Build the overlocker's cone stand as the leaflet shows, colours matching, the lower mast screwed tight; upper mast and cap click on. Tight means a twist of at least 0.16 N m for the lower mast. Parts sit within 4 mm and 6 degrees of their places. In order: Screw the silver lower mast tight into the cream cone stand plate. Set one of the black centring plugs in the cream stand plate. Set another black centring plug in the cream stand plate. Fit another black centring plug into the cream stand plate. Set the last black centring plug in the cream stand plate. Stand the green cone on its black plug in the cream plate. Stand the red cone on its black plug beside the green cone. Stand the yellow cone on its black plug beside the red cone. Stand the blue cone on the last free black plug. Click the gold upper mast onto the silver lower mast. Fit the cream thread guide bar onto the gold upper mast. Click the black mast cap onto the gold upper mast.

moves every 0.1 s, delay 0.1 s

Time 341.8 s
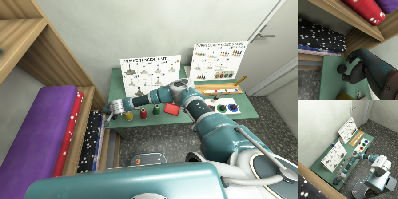C560 R433676325499600500410499543045t515517624i524577625m506577625r490540566l479540560e533596317 E495560

R496521503t501504500m500498499
R499519500t500502501m500498500
R500512499t500504500i500496500m500495500
R500505499t500504500
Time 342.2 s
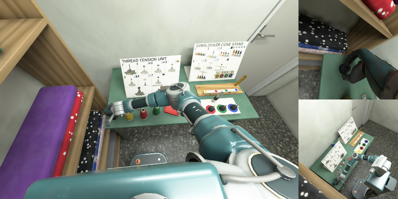C560 R432684326499600500409499542040t515520625i524575625m506575625r490540566l479540560e530599314 E495560

R500502499t500505500i500496500m500495500
R500502499t500504500i500496500m500495500
Rt500501500i500496500m500495500
R500501499t500499500i500496500m500501500
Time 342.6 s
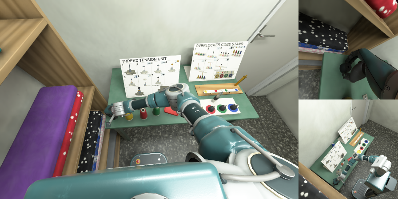C560 R432684326499600500409499543033t515522625i524570625m506570626r490540566l479540560e530600314 E495560

Rt500503499i500501500m500499499
Rt501509499i499500500m500497499r500501498l500500499
R500498499500501499500r500500497l500500497
R500486499500502499500t500505499m500497499
